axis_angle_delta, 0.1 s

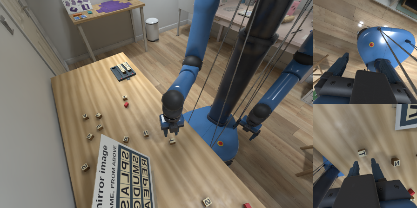R 524 -52 849, 3 0 -100, 79 -61 2, 38. L 134 211 625, 0 0 -100, -8 -100 0, 94. Base. Camera 777 141 1448, -43 -47 -77, -68 73 -6

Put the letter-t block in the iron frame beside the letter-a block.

right position: 0.8 2.0 -0.3; rotation: -0.05 0.29 0.96 5.3; gripper: 3.8
left position: 0.0 0.0 0.0
base: 0.0 0.0 0.0
